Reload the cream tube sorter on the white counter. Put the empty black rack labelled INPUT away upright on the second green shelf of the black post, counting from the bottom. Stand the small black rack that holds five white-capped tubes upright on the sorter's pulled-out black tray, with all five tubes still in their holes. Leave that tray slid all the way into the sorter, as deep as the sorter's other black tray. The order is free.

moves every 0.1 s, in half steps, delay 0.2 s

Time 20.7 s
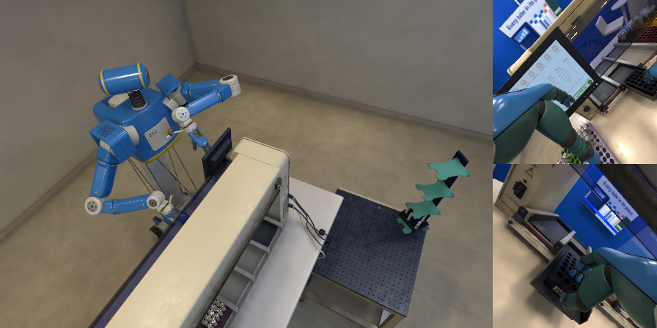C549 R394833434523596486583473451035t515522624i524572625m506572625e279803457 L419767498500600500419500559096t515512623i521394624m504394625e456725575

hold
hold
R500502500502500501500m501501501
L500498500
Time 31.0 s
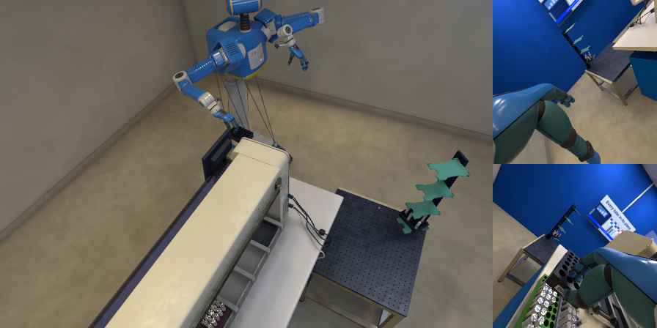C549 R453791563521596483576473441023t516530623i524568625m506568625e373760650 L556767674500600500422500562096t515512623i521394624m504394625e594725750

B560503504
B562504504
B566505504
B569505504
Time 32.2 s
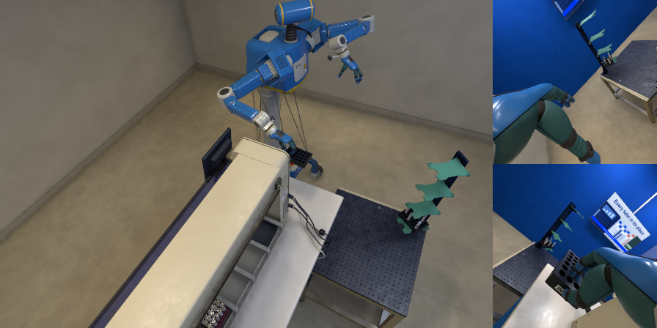C549 R530792514522596485578473444023t516530623i524568625m506568625e445760601 L629767629500600500419500559096t515512623i521394624m504394625e662725708

Rt499515495m500492497 B576505504
B574505504
B573505505
B571504505
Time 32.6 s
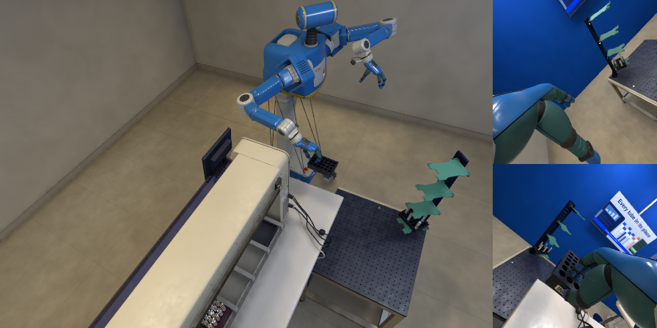C549 R560792497522596485579473445023t515530623i524568625m506568625e474760582 L657767613500600500419500558096t515512623i521394624m504394625e689725693

B568504504
L497496505 B566504504
B561504504
B557503504
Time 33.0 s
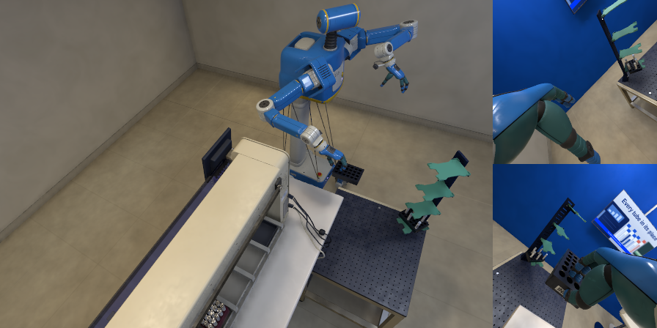C549 R587792482522596485580473446023t514530623i524568625m506568625e501760565 L683767599500600500418500557096t515512623i521394624m504394625e714724678

B553503503
B549503503
B545503503
B540503502
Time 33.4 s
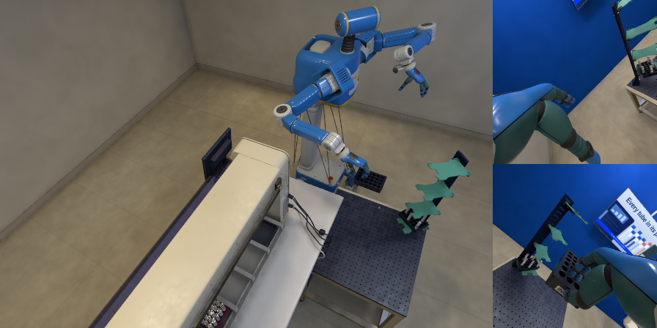C549 R609792469522596485580473447023t514530623i524568625m506568625e522760552 L703767588500600500417500556096t515512623i521394624m504394625e735724667

Rt502515495 B534502502
B528502502
B523502502
B517501501
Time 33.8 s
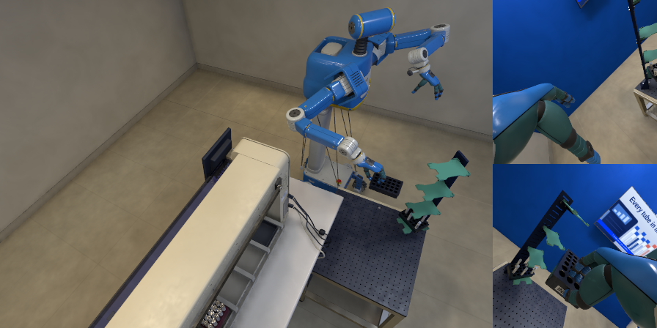C549 R624792461522596486581473447023t515530623i524568625m506568625e537760543 L718767580500600500417500556096t515512623i521394624m504394625e749724660

B512500501
hold
hold
hold
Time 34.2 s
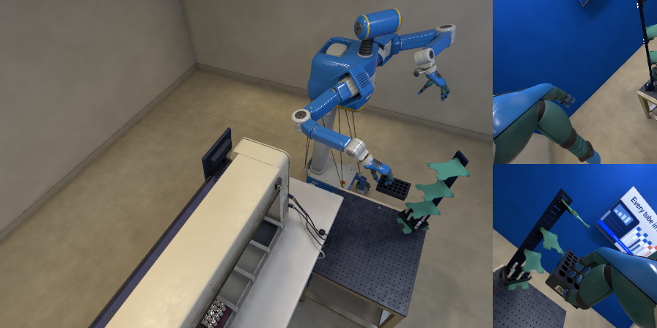C549 R630792458522596486581473448023t515530623i524568625m506568625e545760539 L724767577500600500417500555096t515512623i521394624m504394625e756724656

hold
hold
hold
hold
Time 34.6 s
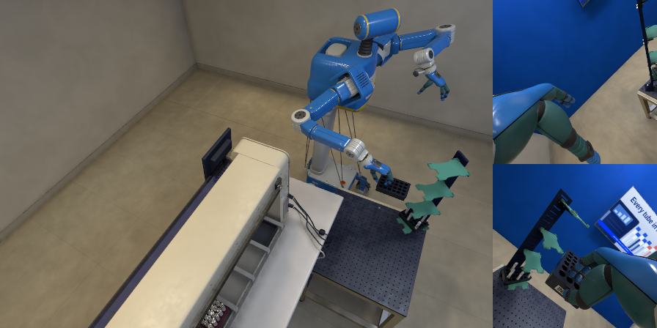C549 R629792458523596486581473448023t515530623i524568625m506568625e545760538 L723767578500600500417500555096t515512623i521394624m504394625e756724656

hold
hold
R504514500498492499500
R514536496498482499500
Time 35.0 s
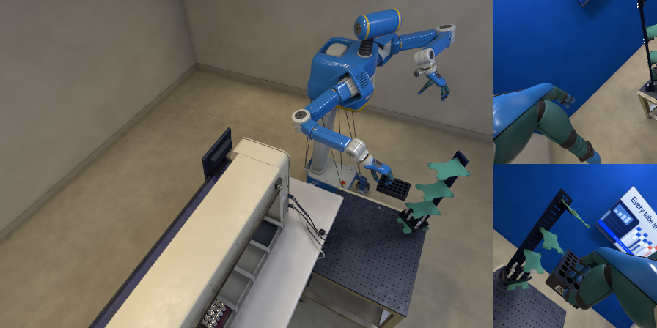C549 R630792458523596486581473448023t515530623i524568625m506568625e545760538 L723767577500600500417500555096t515512623i521394624m504394625e756724656

R521560491500470500500
R525572486500464500500
R526580484500462500500
R528582485498460499500
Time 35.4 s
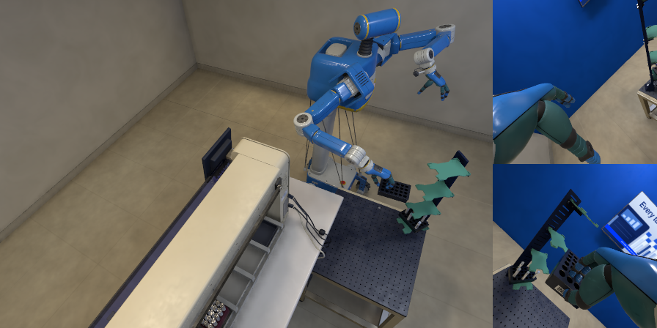C549 R632800457524596489587473459023t515530623i524568625m506568625e548764536 L723767578500600500417500555096t515512623i521394624m504394625e756724656

R527582487498460499500
R529580488498460499500
R532578487498462499500
R535574489498462499500
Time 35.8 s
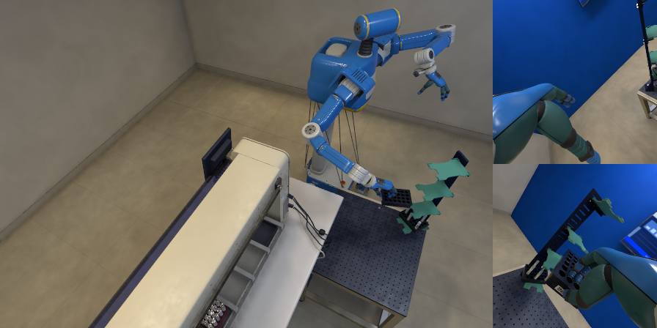C549 R637814454527596494594473480023t515530623i524568625m506568625e558775528 L723767577500600500417500555096t515512623i521394624m504394625e756724656

R541560490498468499500
R546544495500476500500
R553530498500484500500
R556522500e552508475
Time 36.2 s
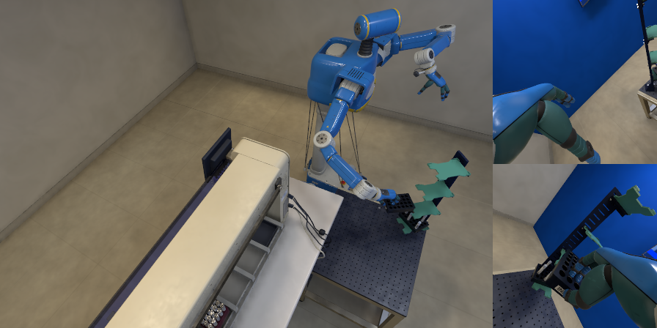C549 R645830451528596501596472505023t515530623i524568625m506568625e573783521 L723767577500600500417500555096t515512623i521394624m504394625e756724656

R563516501497496501500
R566512499497496501500
R570512501
R572510500500496500500
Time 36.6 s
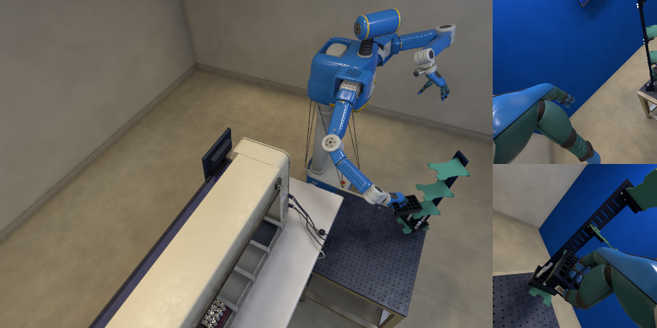C549 R656835450527596503596472511023t515530623i524568625m506568625e583785516 L723767578500600500417500555096t515512623i521394624m504394625e756724656

R566508503
R561504505
R553502507
R549498510
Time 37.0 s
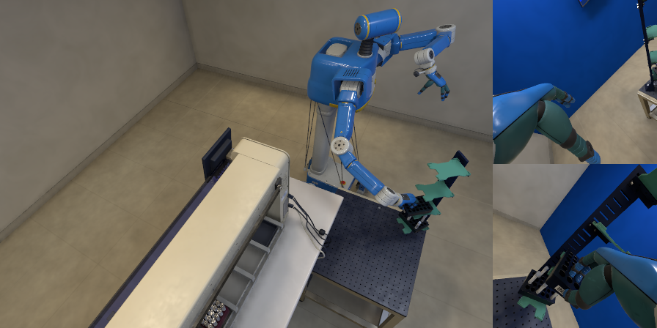C549 R669838450527596503595473513023t515530623i524568625m506568625e594787513 L723767577500600500417500555096t515512623i521394624m504394625e756724656

R542496511
R534498509
R520496506
hold
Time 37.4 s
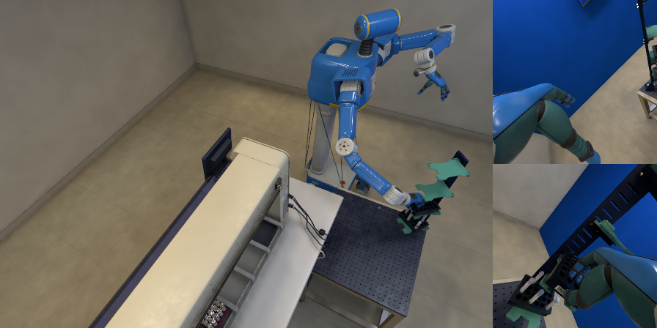C549 R679839451527596503595473513023t515530623i524568625m506568625e600789512 L723767578500600500417500555096t515512623i521394624m504394625e756724656

hold
hold
hold
hold
R501496503501498498500t503515495
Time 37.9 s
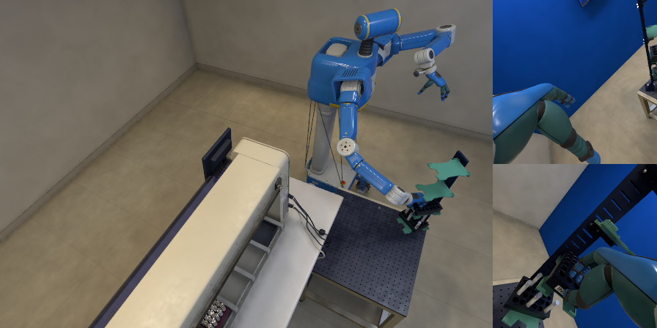C549 R680839451527596503595473513023t515530623i524568625m506568625e601789512 L723767578500600500417500555096t515512623i521394624m504394625e756724656

R501500503
R501502503
R498504504
R498506504
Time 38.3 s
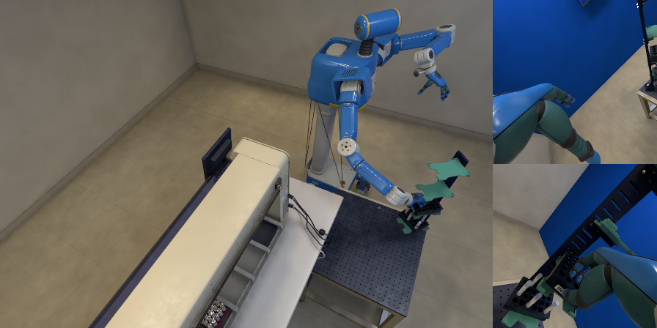C549 R680839451528596504595472514023t516530623i524568625m506568625e602789512 L723767578500600500417500555096t515512623i521394624m504394625e756724656

R498508504501500498500
R500508504
R500506504t500515496
R499504502
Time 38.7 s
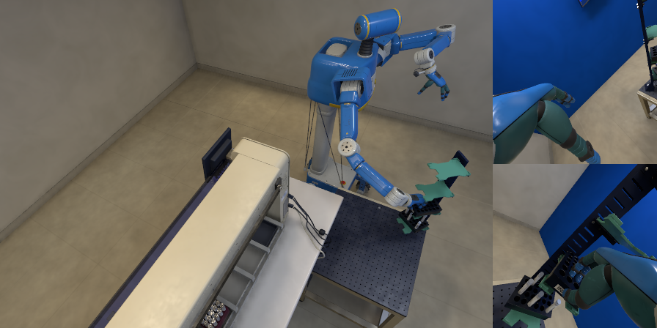C549 R680841451528596505595471514023t516530623i524568625m506568625e603789512 L723767578500600500417500555096t515512623i521394624m504394625e756724656

R498502504
hold
hold
R499502502
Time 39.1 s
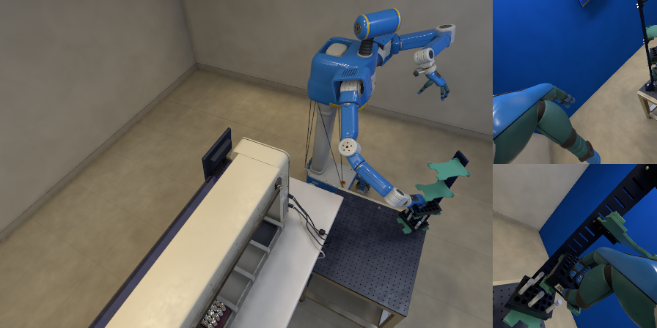C549 R680842451529596505595471514023t516530623i524568625m506568625e604790512 L723767578500600500417500555096t515512623i521394624m504394625e756724656

R499496502
hold
hold
hold
hold
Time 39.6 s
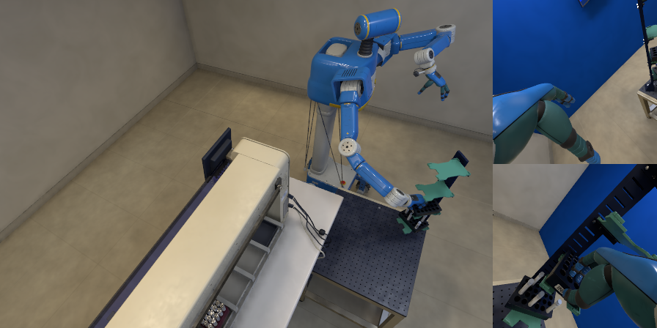C549 R680842451528596505595471514023t516530623i524568625m506568625e604790512 L723767578500600500417500555096t515512623i521394624m504394625e756724656

hold
R499498502
R500500500
R500502500
R500504500497500501500
R499502502
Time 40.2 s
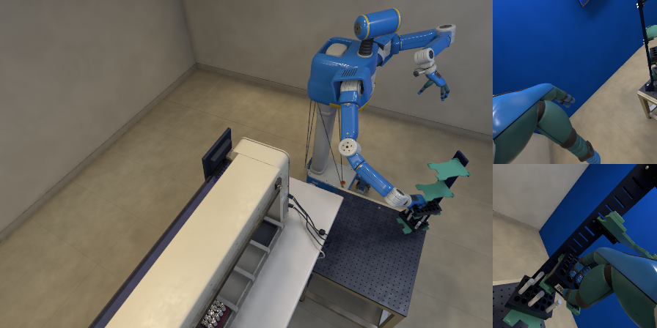C549 R680842451528596505595471514023t516530623i524568625m506568625e604790512 L723767578500600500417500555096t515512623i521394624m504394625e756724656

hold
hold
hold
R499502502t500509497i499495499m500494498
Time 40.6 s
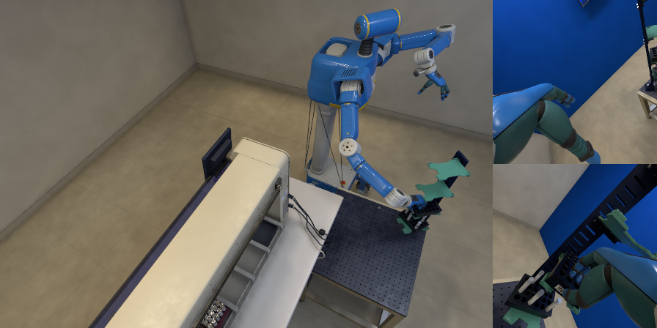C549 R680843451528596503595472514023t516530623i524568625m506568625e604790512 L723767578500600500417500555096t515512623i521394624m504394625e756724656

Rt500502500i500499500m500499500
Rt500498500i500502500m500501500
Rt500497500i500503500m500503500
Rm500503500
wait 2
R498498504
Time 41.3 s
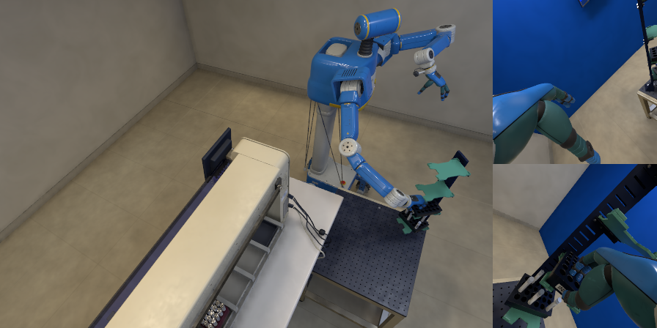C549 R680843451528596503595472514029t515527624i524572626m506571624e605790512 L723767578500600500417500555096t515512623i521394624m504394625e756724656

R496496503m500502501
R496492503
R496488503
R498482504
R498478504
R500478504m500499499
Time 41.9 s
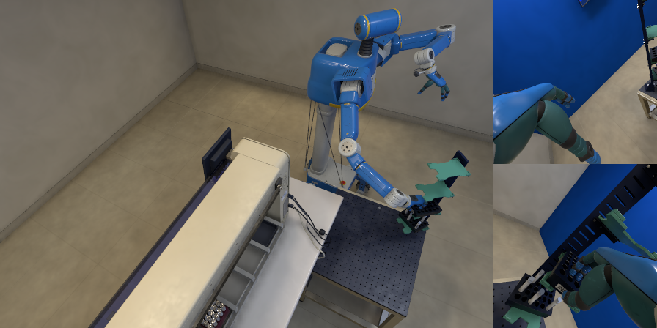C549 R680842451528596504595472514030t515527623i524572626m506573625e604790512 L723767577500600500417500555096t515512623i521394624m504394625e756724656

R500482504t500497501m500498500
R501488503
R499492502t500497501
Rt500498500
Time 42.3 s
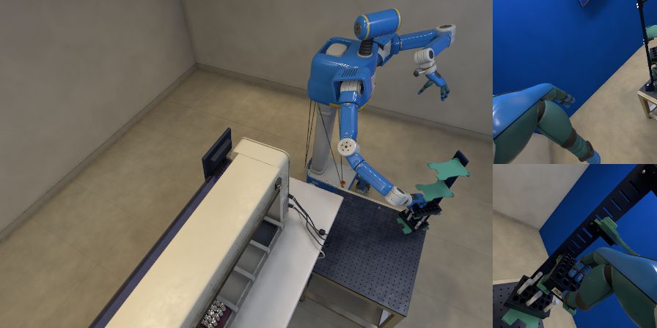C549 R680839451528596504595472514030t515526624i524572626m506572625e602789512 L723767578500600500417500555096t515512623i521394624m504394625e756724656

hold
Rt500497500i500501500m500502500
R488496505503506495500t500486500i500513500m500514500
R472496506507512490500t500474500i500525500m500524500
R454496510510520485500t500472499i500528499m500531500
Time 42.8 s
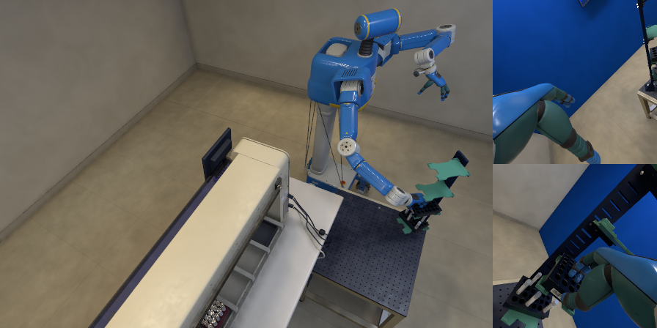C549 R680839450528596504595472514034t515523624i524572626m506571625e602789512 L723767578500600500417500555096t515512623i521394624m504394625e756724656

R443496510513526480500
R435496511515530476500t500488498
R435496511516530474500i500505499
R443498513515530476500
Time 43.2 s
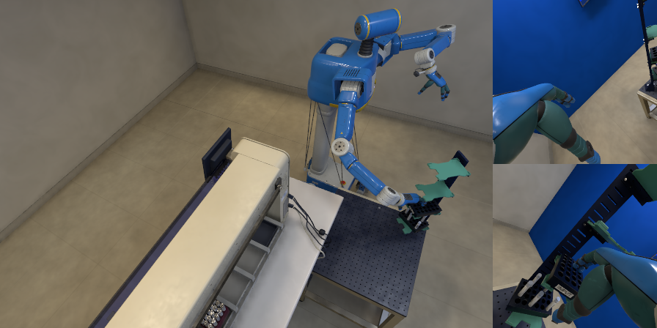C549 R673838451536593506593463501093t515494624i524601625m506603626e594792516 L723767578500600500417500555096t515512623i521394624m504394625e756724656

R456504515516532479500
R472506519517532482500
R484510521518534483500e467526550
R492512523520534483500e472526549
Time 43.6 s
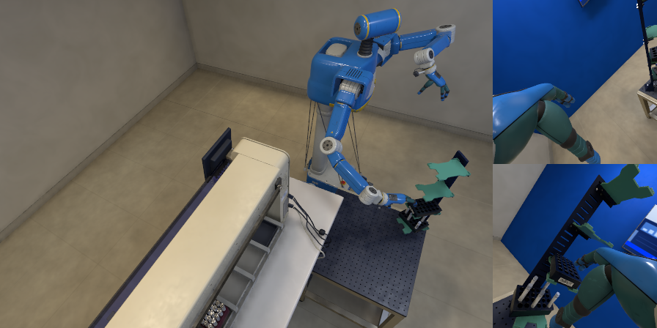C549 R663839453552585506584451478096t515488623i524606624m506606625e583798526 L723767578500600500417500555096t515512623i521394624m504394625e756724656

R494512524520534483500
R494512524520534483500
R494512524517534484500
R496512525520534483500
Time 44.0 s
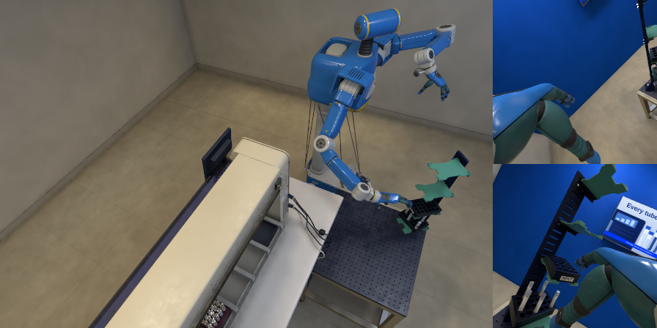C549 R661841457562579504571446454096t515488623i524606624m506606625e577804536 L723767578500600500417500555096t515512623i521394624m504394625e756724656

R496512525518532483500
R496512525518532483500
R494512524517534484500
R494512524519534485500
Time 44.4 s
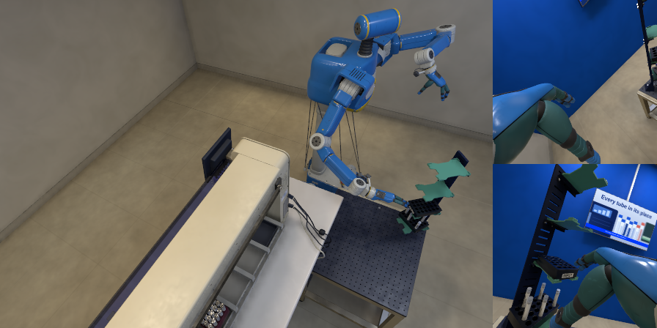C549 R660843461570571499553447433096t515488623i524606624m506606625e573808546 L723767578500600500417500555096t515512623i521394624m504394625e756724656

R496512525520534483500
R498512526520534483500
R498512526520534483500
R496512525519534485500
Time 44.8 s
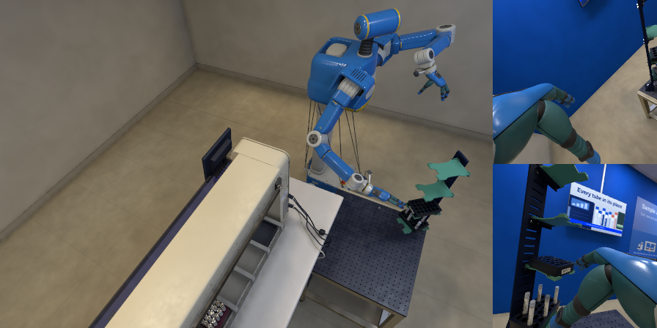C549 R660846464576564491531452418096t515488623i524606624m506606625e571811555 L723767578500600500417500555096t515512623i521394624m504394625e756724656

R496512525517534484500
R496512525517532484500e478482495
R496512525518534483500e489494503
R499512524520534483500e498502508
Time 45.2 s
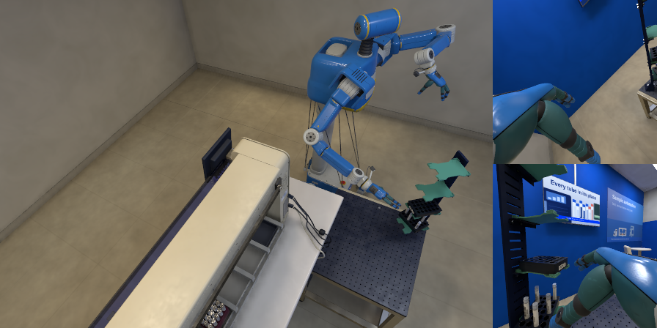C549 R659848468579559483509460409096t515488623i524606624m506606625e565808557 L723767578500600500417500555096t515512623i521394624m504394625e756724656

R502514526520534483500
R511516526517534489500
R523518526515538492500
R534518525513540498500
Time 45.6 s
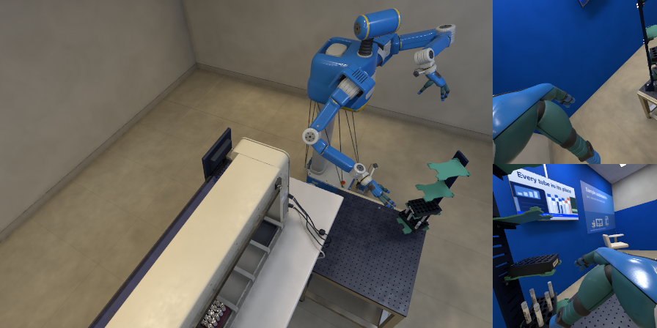C549 R659851472580552470482474405096t515488623i524606624m506606625e564808559 L723767578500600500417500555096t515512623i521394624m504394625e756724656

R543522525513540500500
R545522526512540502500
R546522524512540502500
R545522526512540499500
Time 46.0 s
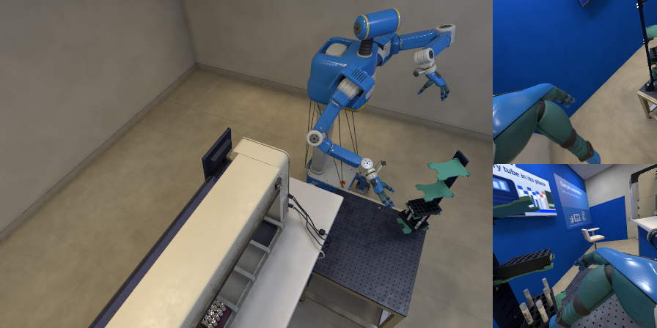C549 R664856476572553456457484411096t515488623i524606624m506606625e572815562 L723767578500600500417500555096t515512623i521394624m504394625e756724656

R548522525512540499500
R546522524512540499500
R549520523512540502500e605524510
R547522523512540502500e599514493
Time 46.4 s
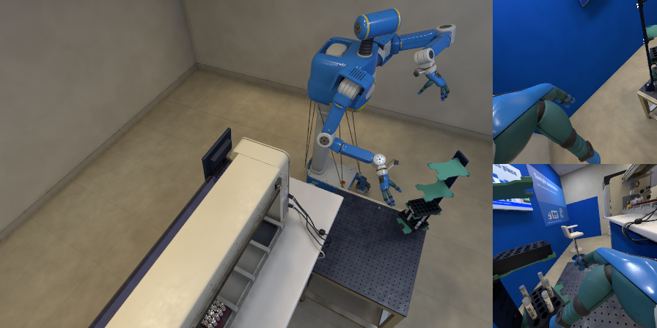C549 R672861480559557443436491424096t515488623i524606624m506606625e590823568 L723767578500600500417500555096t515512623i521394624m504394625e756724656

R543520521511536501500e588506479
R534520513509530500500e572498470
R526520502507526499500e558494463
R519524490505522498500e550490456
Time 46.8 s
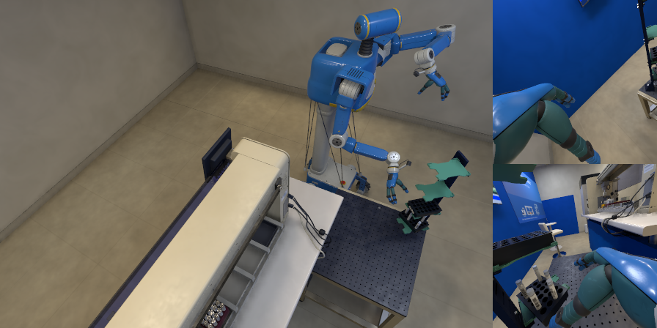C549 R681866483543562435418496442096t515488623i524606624m506606625e608827568 L723767578500600500417500555096t515512623i521394624m504394625e756724656

R515528481504518497500e547490462
R512528477504516497500
R511526479502514496500
R507516486
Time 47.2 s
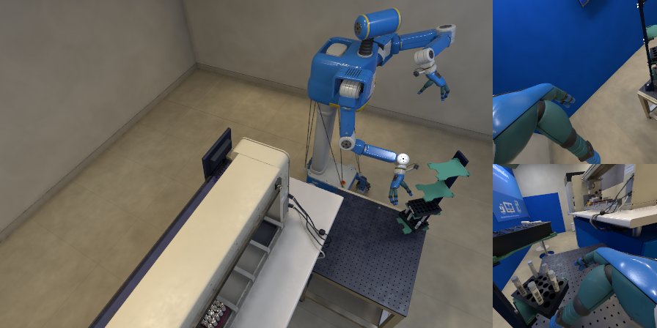C549 R685871482533564431411498455096t515488623i524606624m506606625e618825561 L723767578500600500417500555096t515512623i521394624m504394625e756724656

hold
hold
hold
hold
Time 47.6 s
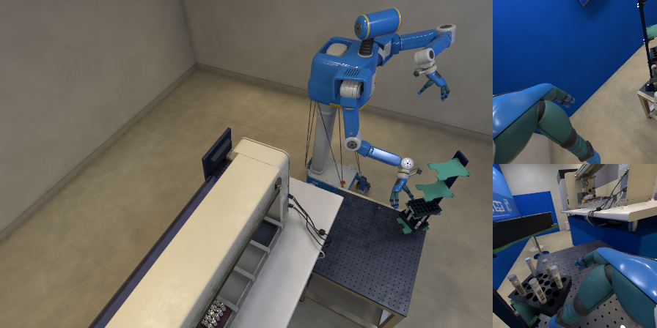C549 R686875479530564429408500461096t515488623i524606624m506606625e624824559 L723767578500600500417500555096t515512623i521394624m504394625e756724656

hold
R498498499
hold
hold
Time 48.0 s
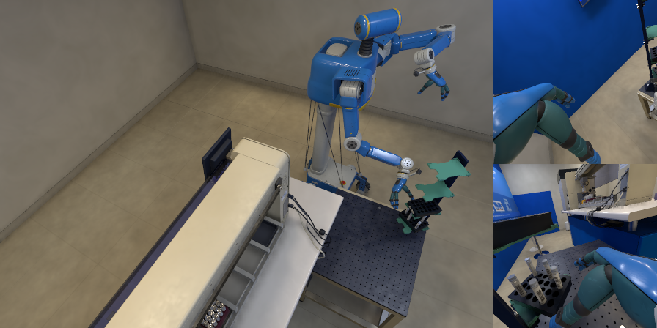C549 R686875479530564430408500461096t515488623i524606624m506606625e624824559 L723767578500600500417500555096t515512623i521394624m504394625e756724656

hold
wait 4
R503506490
R507516479
R510522472
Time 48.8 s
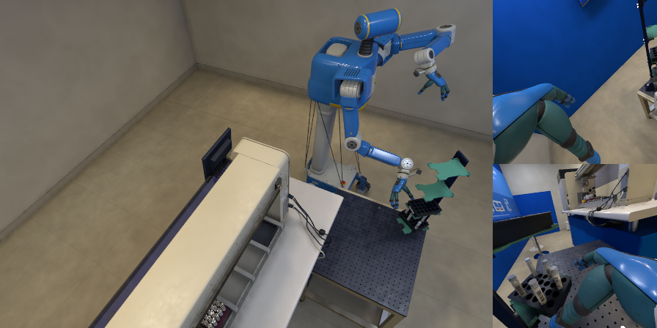C549 R686875478530564430408500461096t515488623i524606624m506606625e624824558 L723767578500600500417500555096t515512623i521394624m504394625e756724656

R510522472
R512522473
R510522473
R510518476
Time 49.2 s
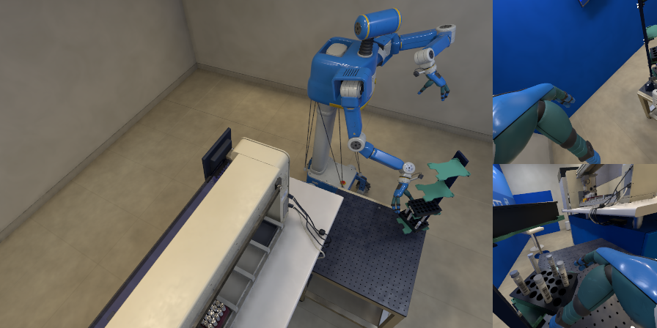C549 R688879474530564429408500461096t515488623i524606624m506606625e629822555 L723767578500600500417500555096t515512623i521394624m504394625e756724656

R507514479
R504508488
hold
hold
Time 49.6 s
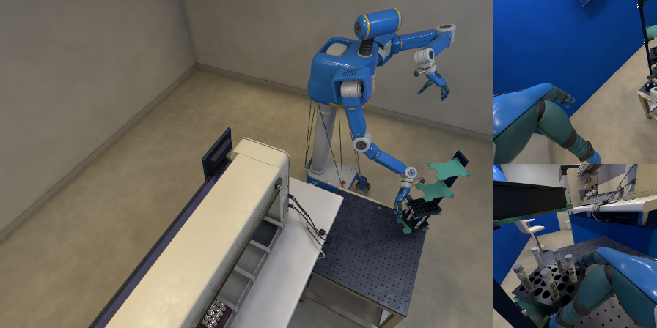C549 R690884468530564429408500461096t515488623i524606624m506606625e635820552 L723767578500600500417500555096t515512623i521394624m504394625e756724656

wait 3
Rt500508502i500495501m500495500
Rt500517502i500488501m500488500
Rt500516501i500486501m500488500
Rt500503500m500488500
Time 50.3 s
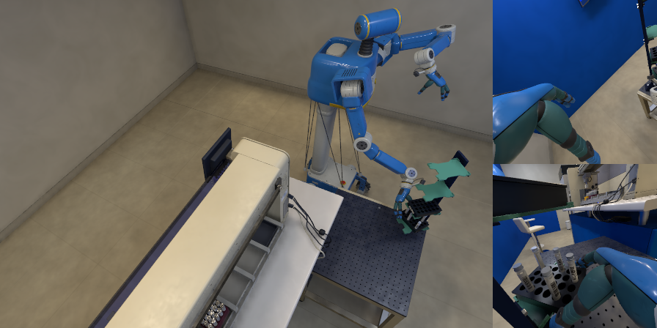C549 R690884468530564430408500461096t515488623i524606624m506606625e636819551 L723767578500600500417500555096t515512623i521394624m504394625e756724656

Rt500503501i500497501m499500500
Rt501517502i499493502m499496500
Rt501531501i499488502m499492500
Rt502532500i499484502m499488500
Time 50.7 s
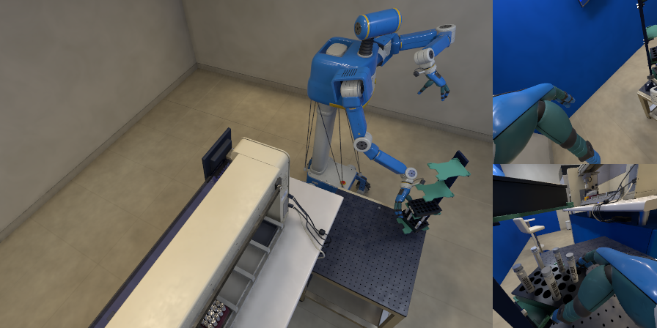C549 R690884468530564430408500461085t515496624i524597625m507595625e636819551 L723767578500600500417500555096t515512623i521394624m504394625e756724656

Rt502530499i499482502m499486500
hold
hold
R497484501499502497500i499481502
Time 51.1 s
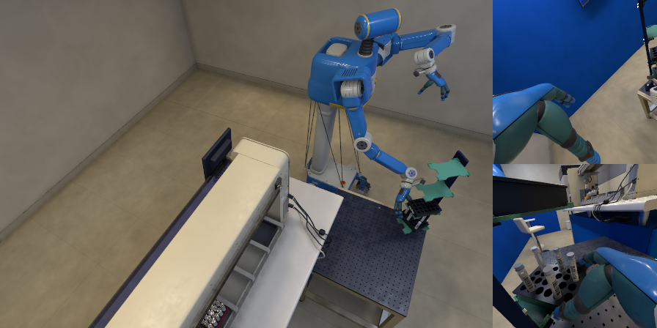C549 R690884468530564430408500461082t515501625i524598625m507597625e636819551 L723767578500600500417500555096t515512623i521394624m504394625e756724656

R498472504496504495500
R494464511494504494500
R490468524495502497500
R479474548e459518526
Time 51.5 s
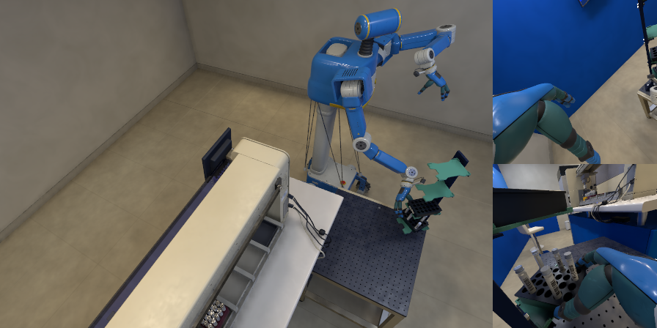C549 R690881468530563428407501462081t515501625i524599625m506597625e635820552 L723767578500600500417500555096t515512623i521394624m504394625e756724656

R473480567e449522536
R466484582498500499500
R464484585e442518542
R464482585e438512531
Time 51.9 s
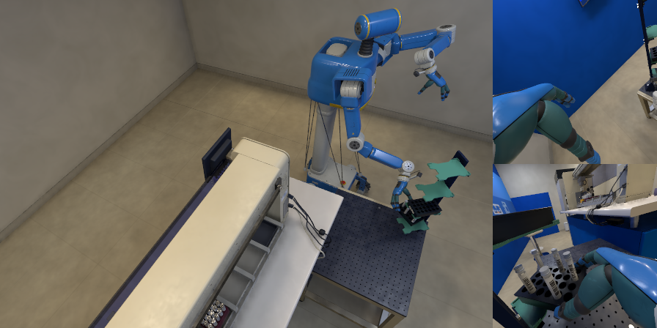C549 R686877477530562427407501463081t515501625i524599625m506597625e627823557 L723767578500600500417500555096t515512623i521394624m504394625e756724656

R464480581e444510529
R468470574e450508535
R472454566e456506536
R476428558e459502530
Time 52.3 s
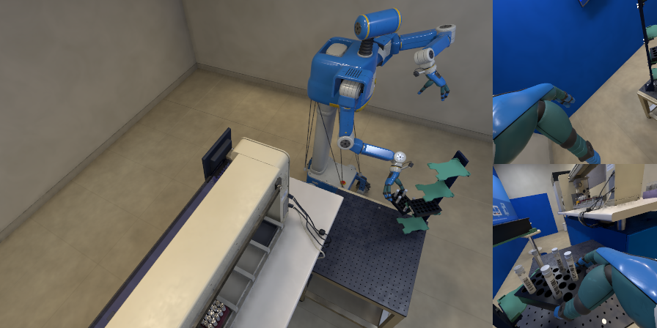C549 R680875491530561427407501463081t515501625i524599625m506597625e615826564 L723767578500600500417500555096t515512623i521394624m504394625e756724656

R478406550e465502524
R483388536e472500515
R486382527e480500503
R490378511498496499500e488498489
